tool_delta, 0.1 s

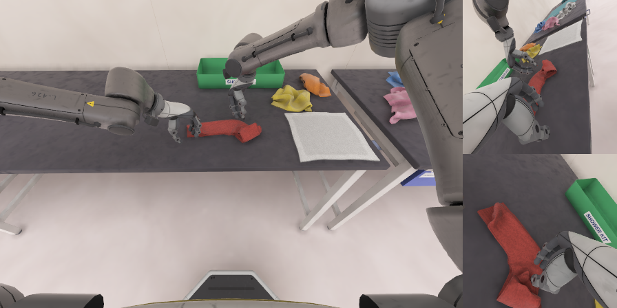R 36 416 566, 19 91 -37, -42 42 81, 20, tips 16 32 134, 25 69 135, 7 69 135, -12 69 132. L -149 408 435, 1 100 0, -74 0 -67, 40, tips 14 -23 134, 25 -79 135, 6 -79 135, -11 -79 132. Base. Head 0 49. Camera 481, 0 75 66, 100 0 0

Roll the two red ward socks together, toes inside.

R500490497484500498500t499499501i501501501m500500500 L499500500500500500499t500500500i500500500m500500500r500499501 B500500500 E500500
